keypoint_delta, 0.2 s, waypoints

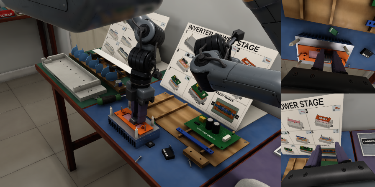R 288 394 772, 53 65 55, 72 0 -70, 42. L -11 540 755, -6 100 -6, 59 -1 -81, 25. Base. Camera 601, 0 51 86, 100 1 0

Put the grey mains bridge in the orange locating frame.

L500503500496500503502500495 B500500500
